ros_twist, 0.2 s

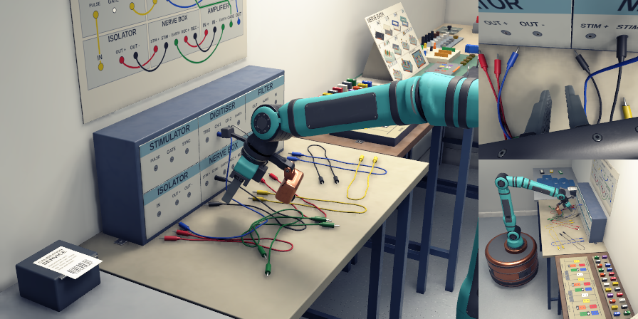R 653 130 61, 43 25 -87, 51 -86 1, 21. Camera -421 1144 760, 66 -65 -38, -70 -71 -2

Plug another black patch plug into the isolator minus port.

twist: {linear: {x: 0.102, y: -0.009, z: -0.067}, angular: {x: -0.16, y: -0.17, z: 0.50}}
gripper: {position: 0.021}
